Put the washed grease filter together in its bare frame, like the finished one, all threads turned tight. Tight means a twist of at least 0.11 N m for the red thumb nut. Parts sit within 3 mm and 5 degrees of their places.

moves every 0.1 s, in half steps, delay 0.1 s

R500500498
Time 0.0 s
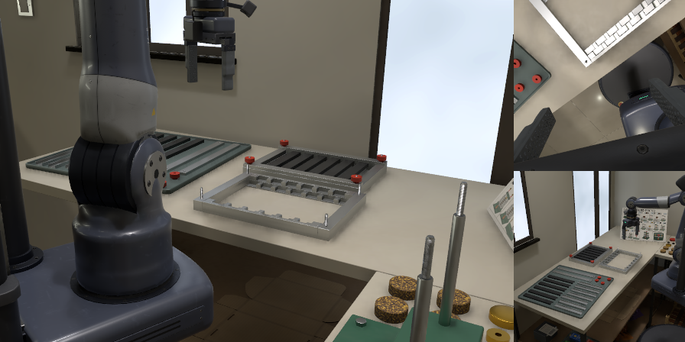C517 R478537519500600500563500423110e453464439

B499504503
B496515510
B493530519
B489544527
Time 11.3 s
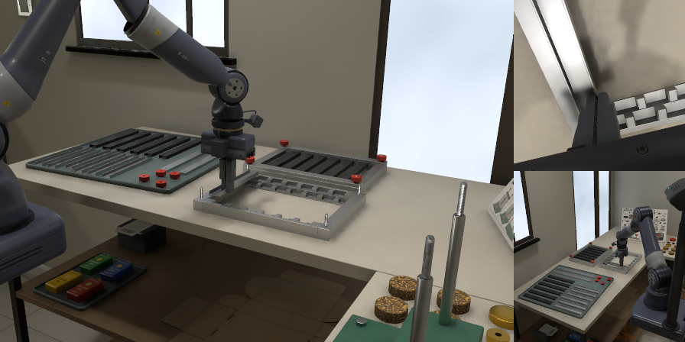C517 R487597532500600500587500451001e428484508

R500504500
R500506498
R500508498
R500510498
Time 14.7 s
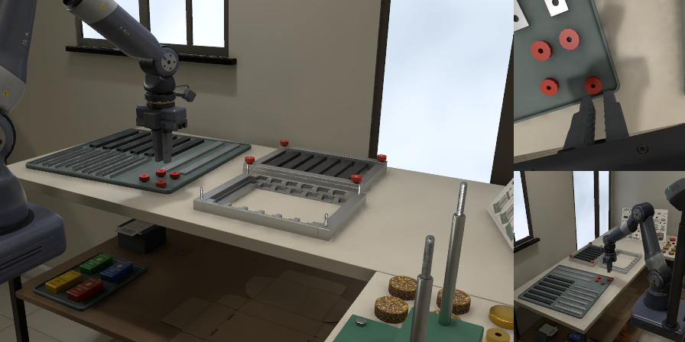C517 R443588557501600500589499455013e400471513

R411498551502498502500
R413500551502498502500
R419502549
R428506543500498500500
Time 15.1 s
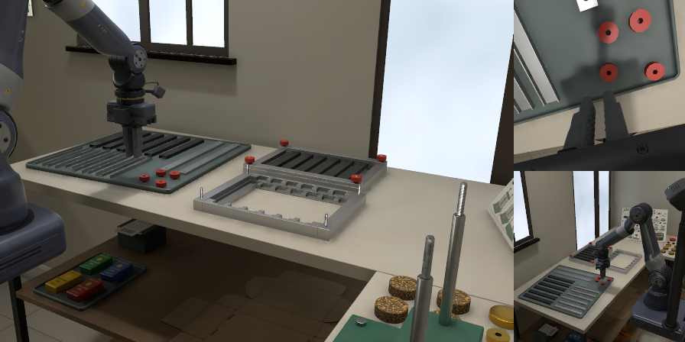C517 R424588568500600500590499456013e393471517

R448510531
R466514520
R484510508
hold
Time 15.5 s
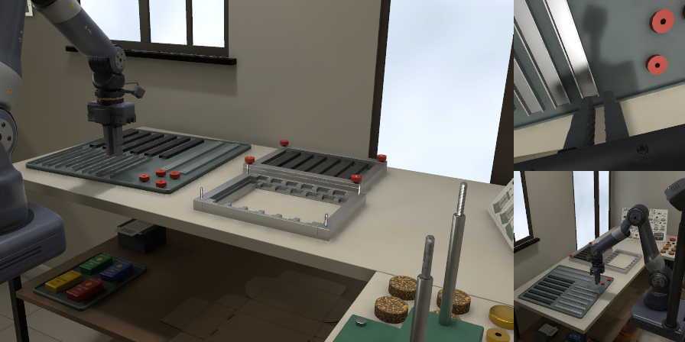C517 R413591575501600499590499457013e390472521

hold
hold
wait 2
R502498498
hold
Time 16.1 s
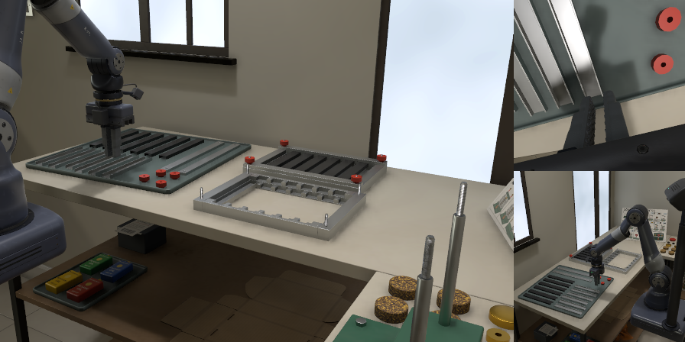C517 R413591575500600500590499457013e390472520

R502498498
R502500498
hold
R502504502
R508526516
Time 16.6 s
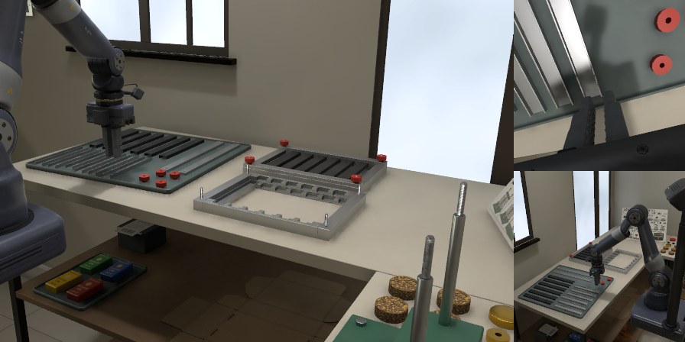C517 R414591575500600500590499457013e391472521

R514546526
R512556520
R506550508
R500532500
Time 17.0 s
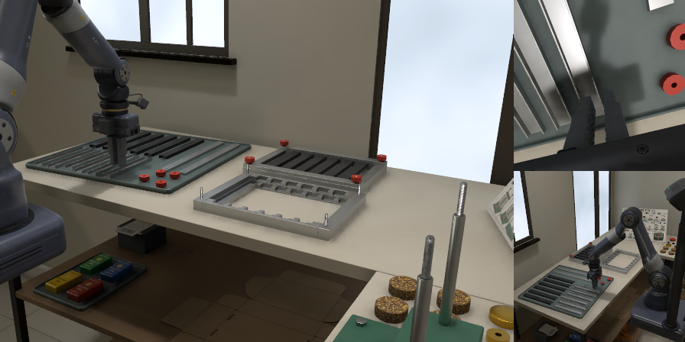C517 R416601579500600499590499457013e395478530

R500514498
hold
hold
R500498498500500500487
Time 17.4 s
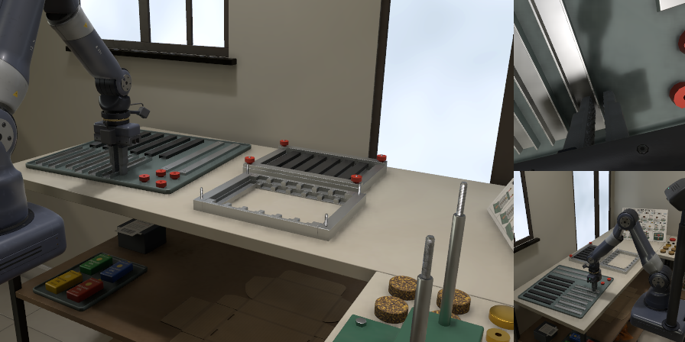C517 R416604579500600500590499457013e395478532

hold
hold
hold
hold
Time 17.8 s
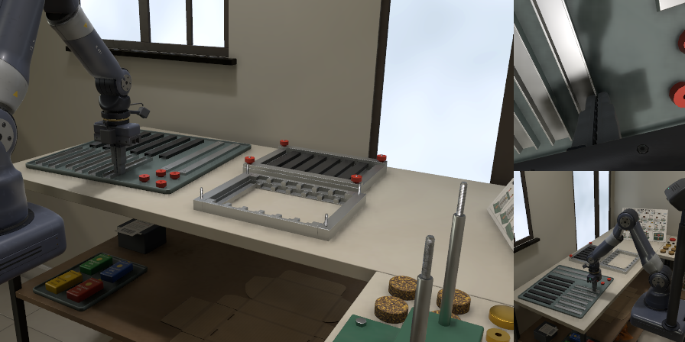C517 R416604579500600499590499457001e395478532

hold
R502478496
R506454494
R522436484
R540432472
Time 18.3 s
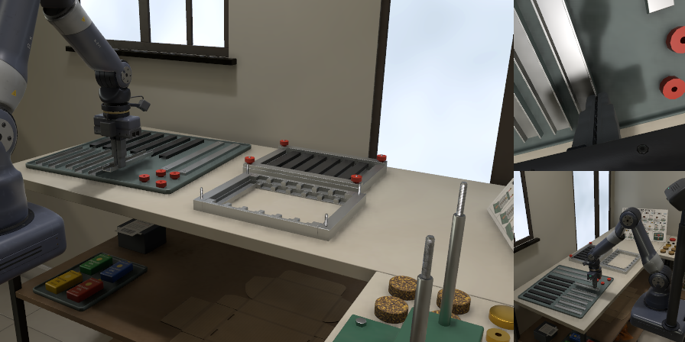C517 R419594577500600500590499457001e394475526

R562448459500502502500
R579470447
R587488441500502500500
R589496441500502498500
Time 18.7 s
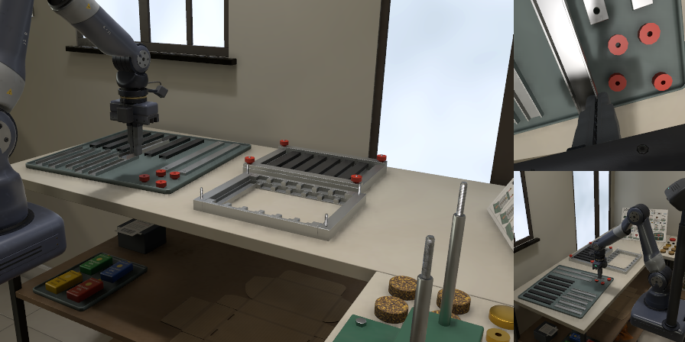C517 R434588567499600500590500456001e398472517

R589500441500504498500
R589500441
R589500441500502500500
R589500441500502500500
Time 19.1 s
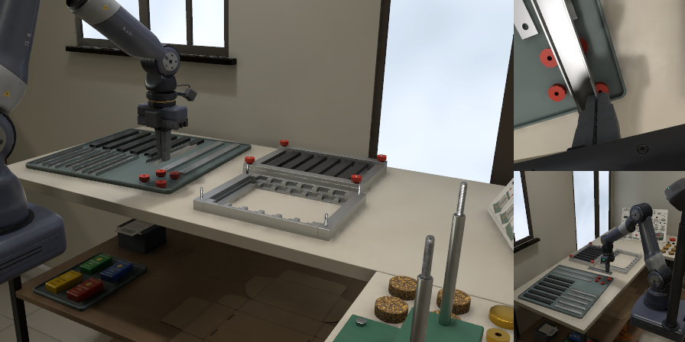C517 R456588553500600500589500454001e406473513

R587500441
R587500441500502498500
R589500441500504498500
R587500441
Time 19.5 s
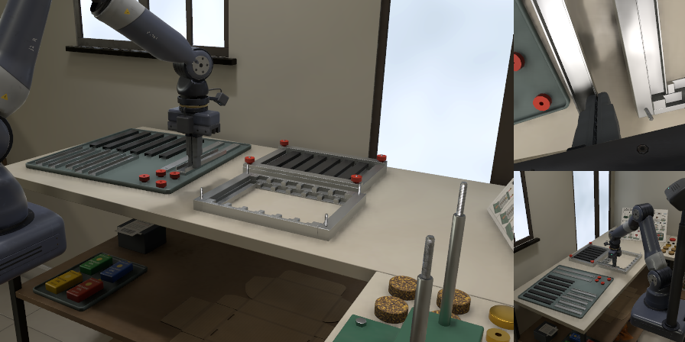C517 R472588543500600500588500452001e416476509

R589502441500502500500
R585504443500502500500
R577520449
R562534457498502498500
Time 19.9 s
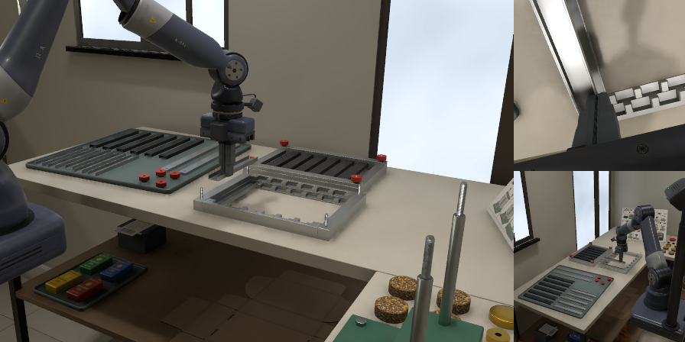C517 R491590531499600500587501451001e427482506

R540542472
R516538488
R502522496
hold
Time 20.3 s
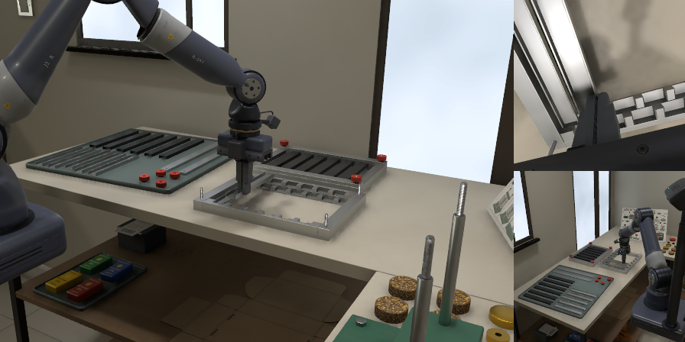C517 R496598527500600499587500451001e434487506

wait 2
R500498500
hold
R498500500
R498504502502498500500
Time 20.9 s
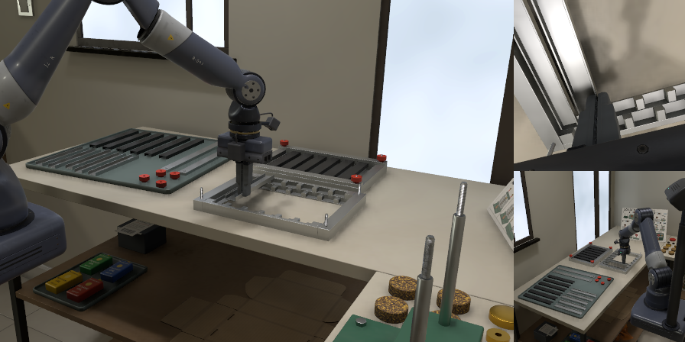C517 R496598527500600499587500451001e433487506

R498508502
R498510500
R498510500
R500510500
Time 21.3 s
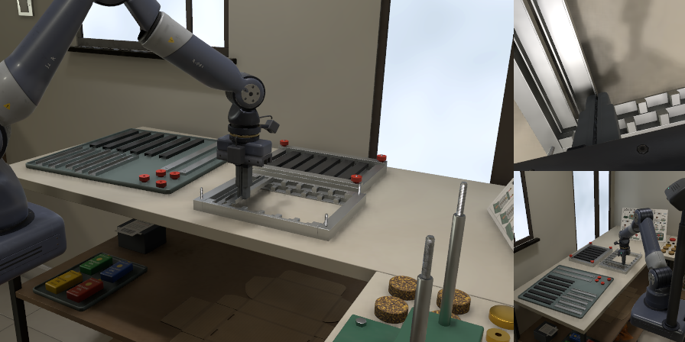C517 R496600527500600500587500451001e434488506

R498510500
R498510500
R498510500
R500510498
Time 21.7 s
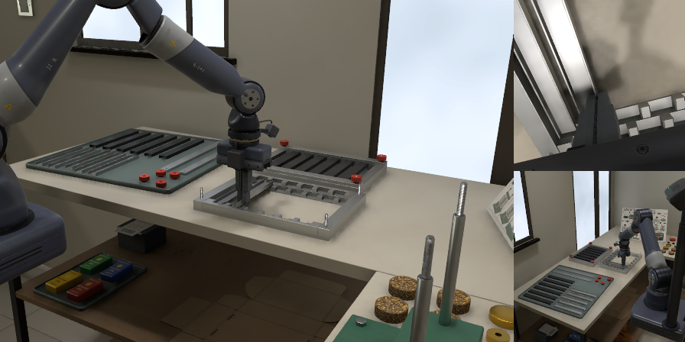C517 R496602527500600500587500451001e435489506

R500510498
R498508500
hold
hold
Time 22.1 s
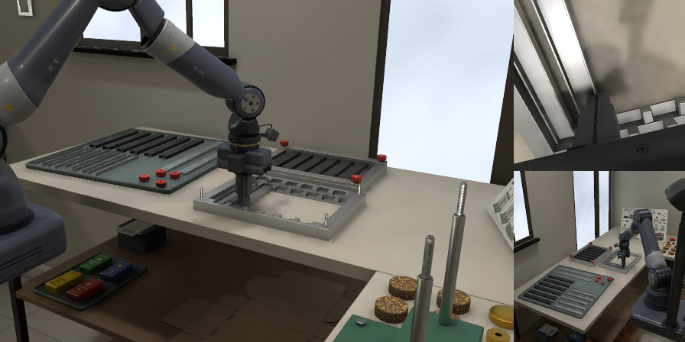C517 R496604527500600500587500451001e436490507

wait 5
R498500500500500500510
R498500500500500500509
hold
hold
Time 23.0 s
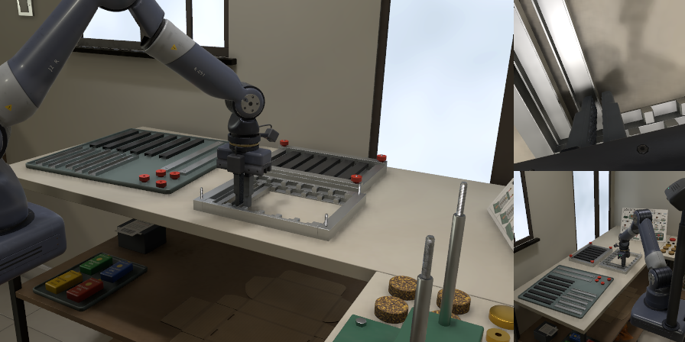C517 R496604527500600500587500451010e436490507

R498488500
R496466500
R486442506
R468426518
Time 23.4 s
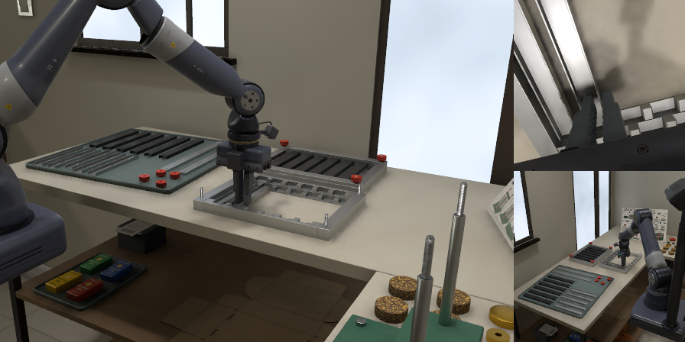C517 R496600528500600500587500451010e433486506

R444432531500498500503
R422456543
R407480551
R403492555500498500500
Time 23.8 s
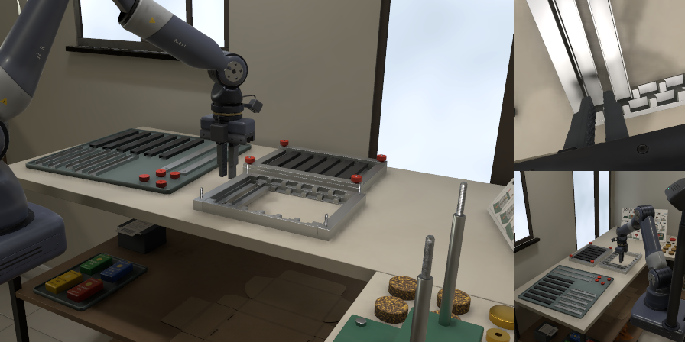C517 R479588537500600500588500452013e419478507

R401498555
R403500555500498500500
R403498555
R403498555500498502500
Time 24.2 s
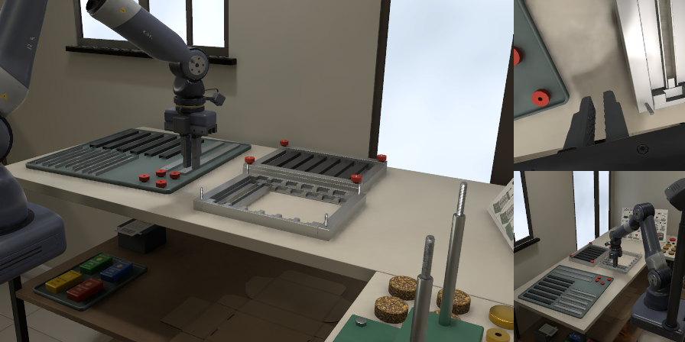C517 R461588547501600500588499453013e408473510

R403500553500496502500
R405500553
R403498555502498500500
R401498557502498500500
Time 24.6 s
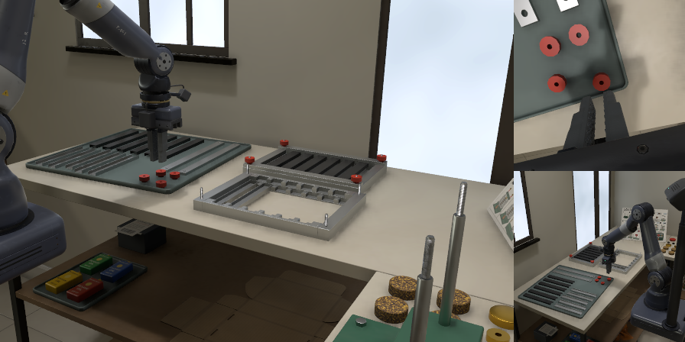C517 R437588560501600499589499455013e398471513

R403500555
R405500555500498502500
R407500553
R411502553502498502500
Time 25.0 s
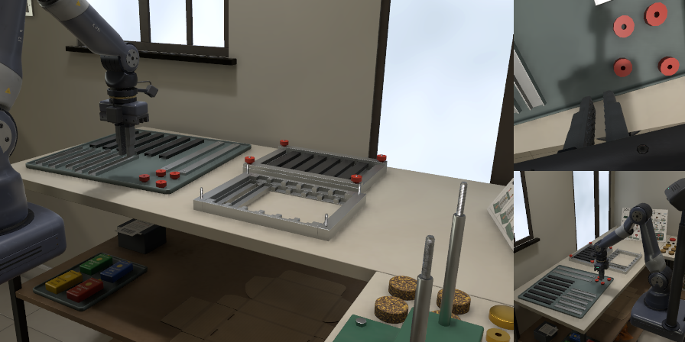C517 R416588572501600499590499456013e390471518

R424506545
R446514531
R470516518
R488508506
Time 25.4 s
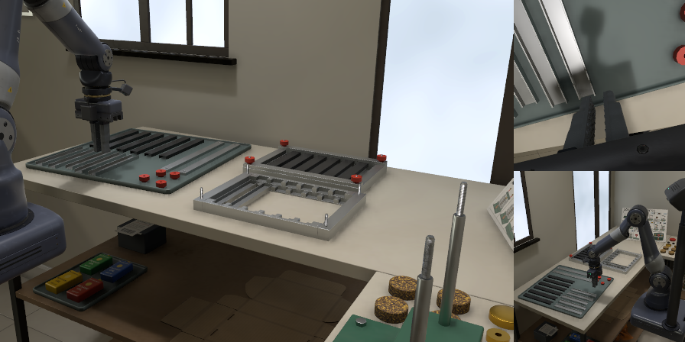C517 R404590579500600500590500457013e387472522

R498500500500500500500
hold
hold
hold
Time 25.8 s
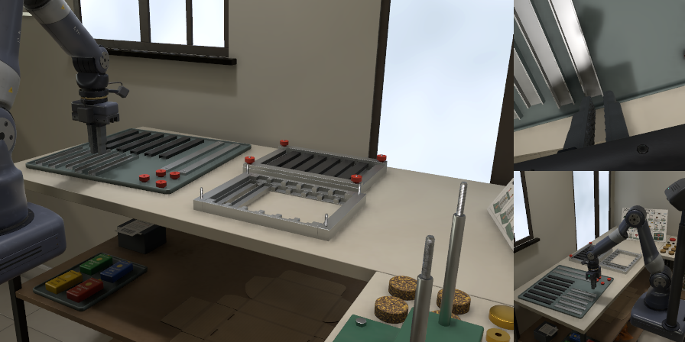C517 R403591580500600500590500457013e386472523

hold
R502500498
hold
R502500498
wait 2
R508522512
R516546526
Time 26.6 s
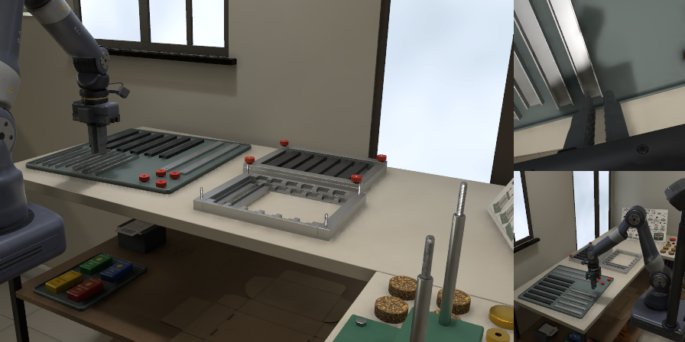C517 R404594581500600500590500457013e387473525

R514558522
R506552508
R500532500
R500514498
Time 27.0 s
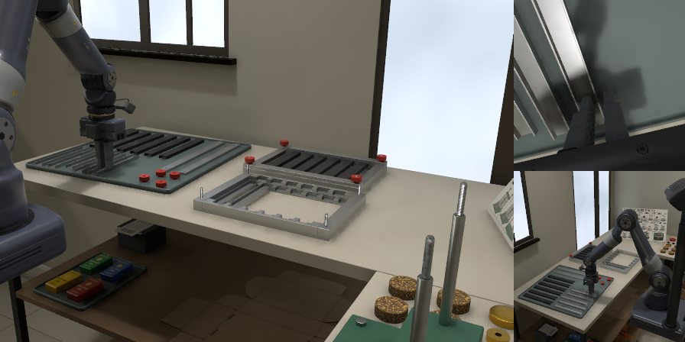C517 R406603584500600499590500457013e390478534

hold
R500500498
R500500498500500500487
hold
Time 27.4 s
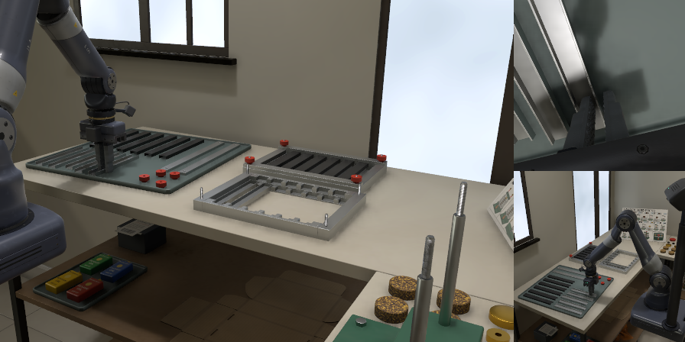C517 R406604584500600500590500457004e390479534

R500498500
hold
hold
hold
R502478496
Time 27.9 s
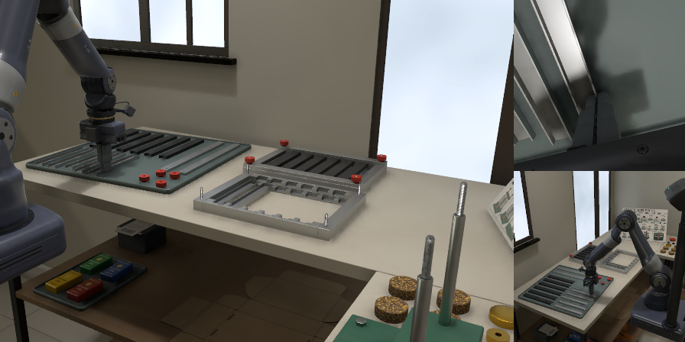C517 R406604584500600500590500457001e390479534

R506454494
R522434486
R538430474
R562446461
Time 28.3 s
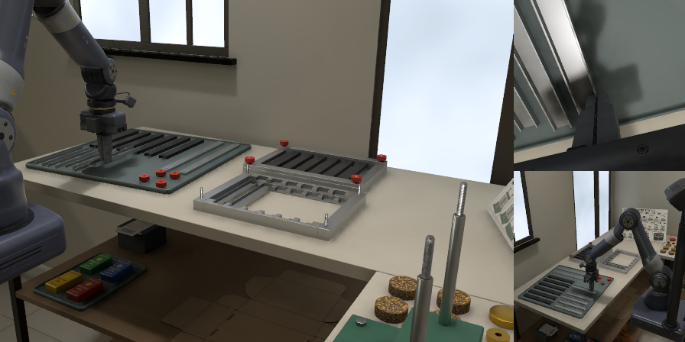C517 R409593582500600500590500457001e390473525

R579470449500502500500
R587488443
R587496441500502500500
R589500441
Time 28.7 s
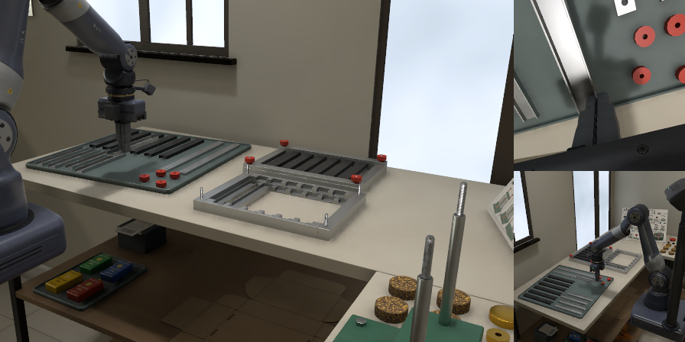C517 R425588571500600500590500456001e395472517

R589500443500502500500
R589500443
R589500443500502498500
R589500443
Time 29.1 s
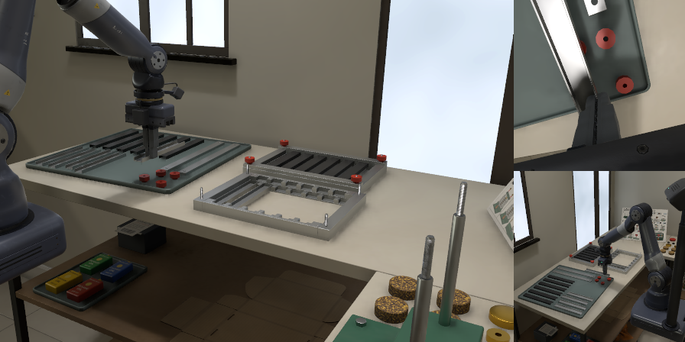C517 R445588559499600500589501455001e403472513

R589500443500502500500
R591500443
R589500441498502498500
R587498443498502498500
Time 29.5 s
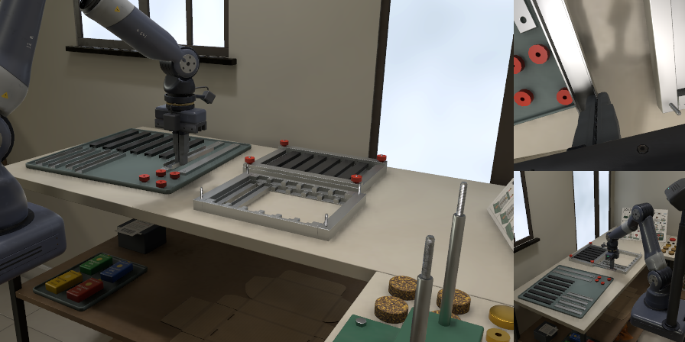C517 R464588547499600500589501454001e413475510

R587500443
R589500443500502500500
R589500443500504498500
R587500445
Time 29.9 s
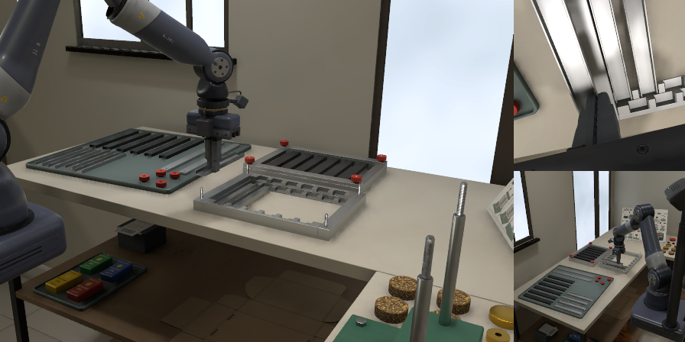C517 R484588535499600500588501452001e424480506

R583506445
R577522451500502500500
R562536459
R536540476
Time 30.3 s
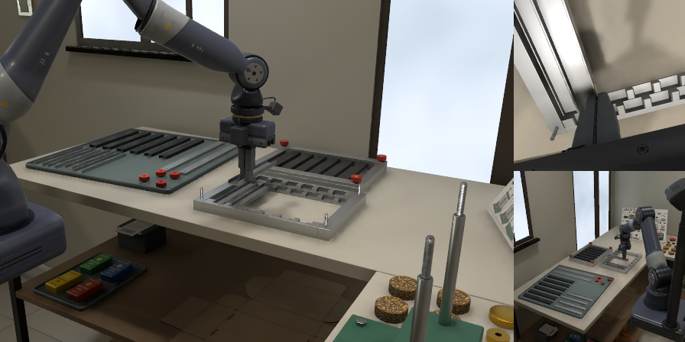C517 R501591524499600500587501451001e435488503

R514536490
R504520496
R500506498
hold
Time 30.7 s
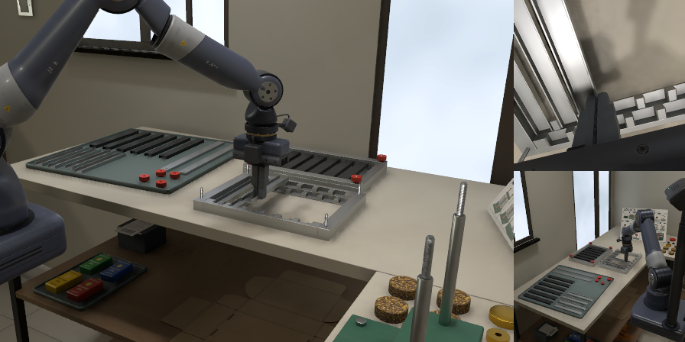C517 R505598522500600500587500451001e438491503

hold
hold
R498498500
R496498502
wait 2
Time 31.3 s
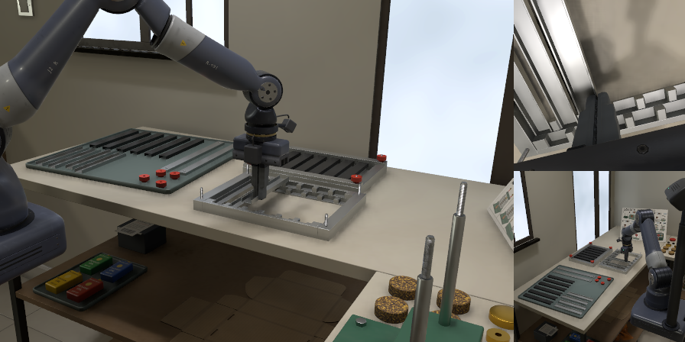C517 R505597522500600500587500451001e438491503

hold
R498500500
R498504500
R496508500
R498510500
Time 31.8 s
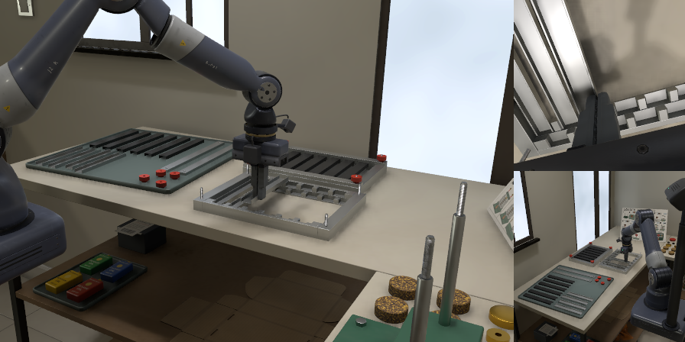C517 R504598522500600500587500451001e438491504

R498510500
R498510498
R498510498
R498510500
